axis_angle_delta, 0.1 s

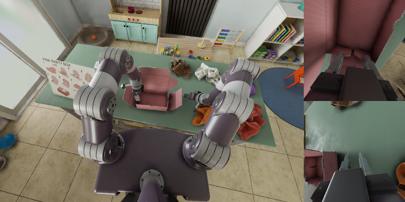R 476 -247 57, 53 39 -75, 1 -89 -45, 30. L 454 126 80, 0 1 -100, -100 1 0, 64. Base. Head 3 62. Camera 6 2 841, 47 2 -88, 5 -100 0

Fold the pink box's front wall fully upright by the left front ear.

right position: 0.0 0.1 0.0; rotation: -0.96 -0.04 0.27 0.1
left position: -0.3 0.0 -0.6; rotation: -0.75 0.55 0.37 0.3; gripper: 6.5
base: 0.0 0.0 0.0
